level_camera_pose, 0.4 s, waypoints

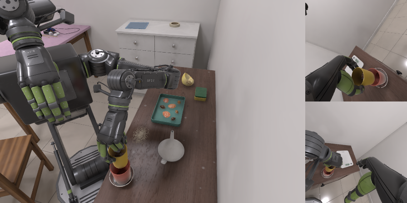R -242 283 342, 0 100 0, 50 0 -86, 96, tips 15 -12 123, 21 106 124, 4 106 125, -13 107 122, -28 104 102. L -124 475 324, 19 98 -10, 49 -1 87, 52, tips 15 -11 125, 23 -79 125, 6 -78 126, -10 -42 56, -22 -42 51. Camera 660, -1 65 76, 100 2 0
R439571336500600500550500414096t500500500i500500500m500500500r500500500l500500500 L469619331519598490549499587052t500500500i500500500m500500500r500500500l500500500

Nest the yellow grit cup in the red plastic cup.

R440571336500600500550500414096 L467619331519598490549500587038t500488499i499505499m500506498r501501500
